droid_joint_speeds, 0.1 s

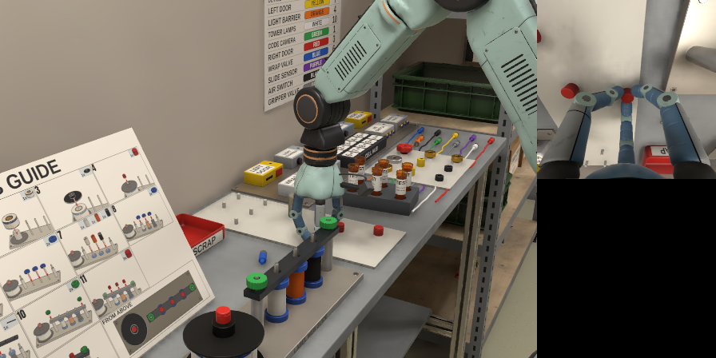R joints 13 19 109 4 42 -77, 428 -100 23, 0 0 -100, 48 88 1, 14, tips 0 -13 147, 14 8 148, -14 8 147. Torso joints 212. Base. Camera -57 858 543, 49 -80 -35, -85 -52 0

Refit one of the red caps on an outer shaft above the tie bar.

[0.00, -0.01, 0.00, 0.00, 0.01, 0.00, 1.00, 0.000, 0.037, -0.024, -0.043, -0.024, -0.034, 0.040, -0.023, -0.029, 0.000, 0.000, 0.000, 0.00]
